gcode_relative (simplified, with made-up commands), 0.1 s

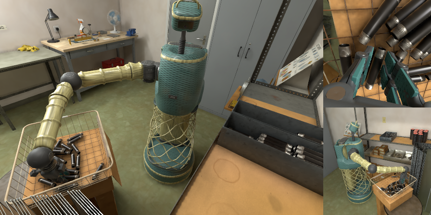R 823 -439 780, -20 -7 -98, -91 -36 22, 26. Base. Camera 1150 143 1587, -79 -18 -58, -26 96 6

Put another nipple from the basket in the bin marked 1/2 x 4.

G91 G1 X-0.2 Y-0.4 Z-2.0
